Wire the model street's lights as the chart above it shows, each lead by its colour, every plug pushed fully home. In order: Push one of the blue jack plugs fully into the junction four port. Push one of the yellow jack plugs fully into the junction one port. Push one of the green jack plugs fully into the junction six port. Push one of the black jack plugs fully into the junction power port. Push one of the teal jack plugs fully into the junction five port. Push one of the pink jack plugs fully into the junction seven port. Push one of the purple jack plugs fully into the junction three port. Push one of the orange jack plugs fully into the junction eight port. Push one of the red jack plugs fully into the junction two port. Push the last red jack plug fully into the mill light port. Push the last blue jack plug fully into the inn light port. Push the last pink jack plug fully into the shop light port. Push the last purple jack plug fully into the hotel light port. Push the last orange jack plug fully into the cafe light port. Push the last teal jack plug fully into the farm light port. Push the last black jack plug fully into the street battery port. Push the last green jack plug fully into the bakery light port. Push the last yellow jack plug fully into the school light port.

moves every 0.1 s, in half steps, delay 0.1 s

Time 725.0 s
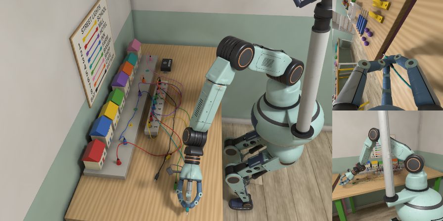C544 R516741376488558419509582557001t500497641i511502644m489503644e558633463

R507460551505492509500
R513468585508486512500
R516476608511480515500
R519482618512478518500
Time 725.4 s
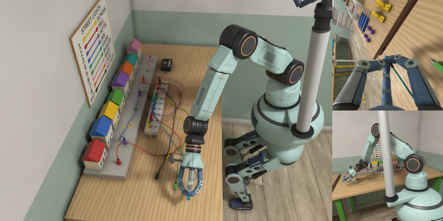C544 R518734387489560420501580560001t500497641i511502644m489503644e560624471

R519486622512476518500
R519486622513474521500t500517488i463486467m536486468
R519488622515474521500
R519488622517474522500
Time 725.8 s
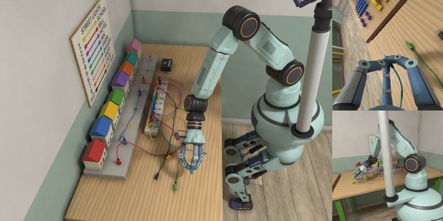C544 R522730414493565424479573565001t500497641i510502644m489503644e564614485

R518486620516472524500
R517486622518470525500t500516489i463486466m536486467
R514486623518470525500
R511484621518470525500
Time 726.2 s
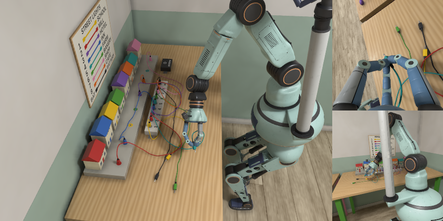C544 R526727441495572431453559566001t500497641i510503644m489503644e571606498

R508480622520468525500
R501478624522468526500
R497476624519466527500
R495474623519466527500t500515490i462486465m537486467
